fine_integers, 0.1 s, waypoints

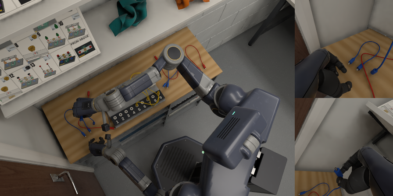R 622 103 407, 26 14 -96, 84 46 30, 2, tips 16 34 124, 16 57 126, 7 45 63, -10 43 56, -22 42 52. L 593 145 70, 39 -48 -79, -77 -63 0, 12, tips 15 -28 124, 16 -65 125, 6 -43 74, -10 -40 66, -21 -40 59. Base. Camera 244 213 1444, 14 -29 -95, -89 -45 1
62205,10343,40678,15080,25518,3847,235,1583,3380,12389,1612,5745,12581,677,4484,6306,-1025,4277,5626,-2228,4212,5158,59256,14497,7000,24712,-11690,8490,1166,1495,-2778,12441,1550,-6545,12530,624,-4345,7400,-1000,-3996,6644,-2108,-3960,5935,0,0,0

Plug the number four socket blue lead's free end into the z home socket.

62206,10350,40678,15076,25517,3847,0,1649,4221,12219,1755,4939,12314,674,4487,6301,-1050,4250,5598,-2159,4232,5078,62133,12538,5833,23783,-13232,9418,1146,1508,-2777,12439,1536,-6574,12530,614,-4343,7307,-1003,-3986,6618,-2152,-3966,5873,0,-5,1
